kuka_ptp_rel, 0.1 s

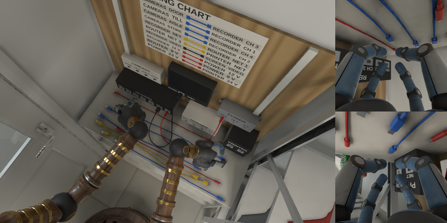R joints -15 15 1 87 -43 -88 25, 734 -269 84, 35 -60 -72, 87 -9 49, 34, tips 0 -27 178, 27 0 179, 0 27 179, -27 0 179. L joints -20 14 4 89 -42 -86 21, 739 242 85, 41 56 -72, -87 0 -49, 34, tips 0 27 179, 27 0 179, 0 -26 179, -27 0 179. Torso joints 530. Base. Camera 409 -166 1264, 33 17 -93, 48 -88 0

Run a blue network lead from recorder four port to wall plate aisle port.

R: PTP_REL {A1 -0.31, A2 2.15, A3 0.45, A4 -3.33, A5 -0.92, A6 -1.73, A7 3.64}
L: PTP_REL {A1 -0.15, A2 1.86, A3 0.38, A4 -2.86, A5 -0.95, A6 -1.38, A7 3.22}
